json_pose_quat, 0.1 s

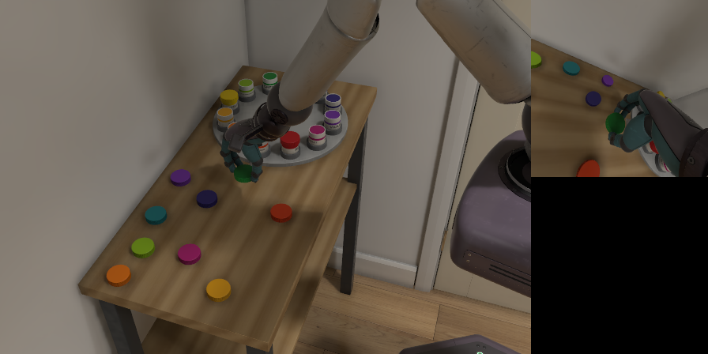R 571 85 74, 0 -2 -100, 98 -18 0, 35, tips 15 21 124, 24 71 125, 6 70 125, -10 40 63, -21 39 57. Base. Camera 11 785 848, 44 -60 -66, -83 -56 -4
{"arm": {"position": [0.571, 0.085, 0.074], "rotation": [0.009, 0.767, 0.642, -0.007], "gripper": 0.035, "thumb": [0.015, 0.021, 0.124], "index": [0.024, 0.071, 0.125], "middle": [0.006, 0.070, 0.125], "ring": [-0.010, 0.040, 0.063], "little": [-0.021, 0.039, 0.057]}, "base": [0.000, 0.000, 0.000]}

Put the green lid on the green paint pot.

{"arm": {"position": [0.596, 0.033, 0.088], "rotation": [0.020, 0.766, 0.642, -0.023], "gripper": 0.020, "thumb": [0.016, 0.038, 0.120], "index": [0.023, 0.063, 0.123], "middle": [0.006, 0.061, 0.122], "ring": [-0.010, 0.040, 0.060], "little": [-0.020, 0.040, 0.055]}}
